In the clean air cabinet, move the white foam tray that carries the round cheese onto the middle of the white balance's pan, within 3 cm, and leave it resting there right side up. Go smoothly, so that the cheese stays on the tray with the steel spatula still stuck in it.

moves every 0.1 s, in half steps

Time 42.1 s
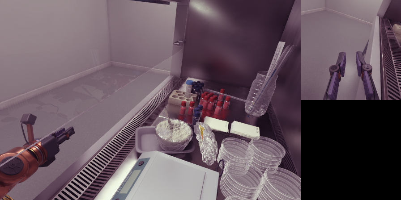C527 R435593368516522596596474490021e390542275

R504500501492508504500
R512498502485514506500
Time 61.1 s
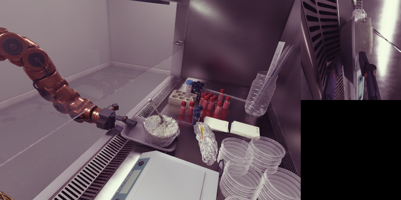C527 R488601388594513470513401496033e402540402

R499498502498500496500
R500498500
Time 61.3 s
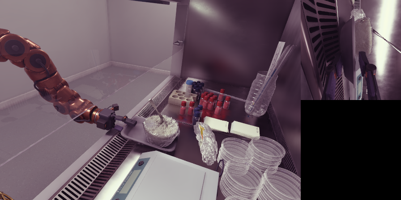C527 R488600388595511469510401497033e402541403

R500498500500500500477
hold
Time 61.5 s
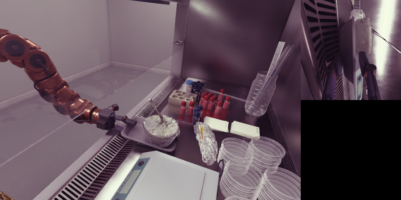C527 R488600388595511469510401497033e402541403

hold
hold
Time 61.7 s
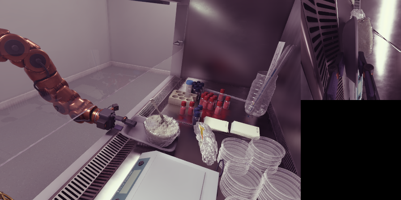C527 R488600388595511469510401497024e402540402

hold
hold
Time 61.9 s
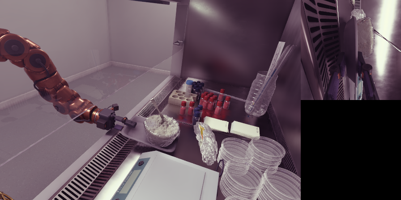C527 R488600388594511469511401497019e402540402

hold
hold
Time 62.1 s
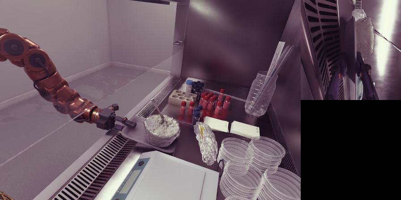C527 R488601388594512469512401496016e402540402

hold
hold
